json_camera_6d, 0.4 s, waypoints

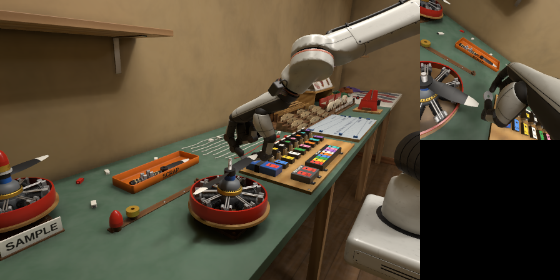R 100 50 718, -2 95 30, -72 -22 66, 13, tips 25 42 155, 25 88 157, 9 64 89, -14 61 80, -31 59 72. Base. Camera 334, 1 -96 -29
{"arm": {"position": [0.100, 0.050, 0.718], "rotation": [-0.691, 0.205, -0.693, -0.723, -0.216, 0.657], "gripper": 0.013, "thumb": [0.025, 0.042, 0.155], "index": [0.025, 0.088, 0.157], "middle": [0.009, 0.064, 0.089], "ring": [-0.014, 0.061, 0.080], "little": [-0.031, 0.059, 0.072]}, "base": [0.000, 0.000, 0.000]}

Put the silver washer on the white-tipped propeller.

{"arm": {"position": [0.077, 0.011, 0.634], "rotation": [-0.690, 0.209, -0.693, -0.724, -0.210, 0.657], "gripper": 0.000, "thumb": [0.025, 0.049, 0.153], "index": [0.026, 0.082, 0.154], "middle": [0.009, 0.064, 0.089], "ring": [-0.014, 0.061, 0.079], "little": [-0.030, 0.059, 0.072]}, "base": [0.000, 0.000, 0.000]}
